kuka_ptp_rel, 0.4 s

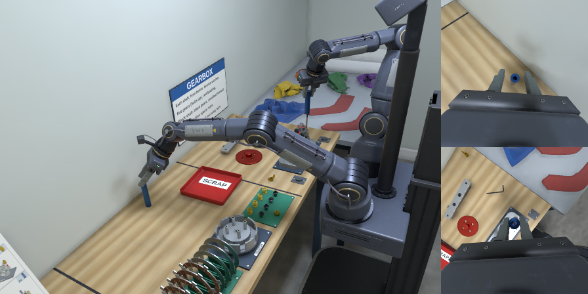R joints -7 -5 30 110 -38 86 -91, 335 -194 251, 27 -31 -91, -76 -65 0, 21. L joints 11 48 2 49 -51 49 -132, 726 453 127, 50 42 -76, 65 -76 1, 43. Torso joints 455. Base. Camera -96 1165 860, 47 -71 -52, -86 -51 -9

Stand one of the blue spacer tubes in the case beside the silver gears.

R: PTP_REL {A1 0.14, A2 -0.17, A3 -0.23, A4 0.17, A5 -0.01, A6 -0.25, A7 -0.29}
R: GRIP(0.0)
L: PTP_REL {A1 -0.21, A2 -0.12, A3 -0.11, A4 0.31, A5 -0.10, A6 -0.01, A7 0.31}
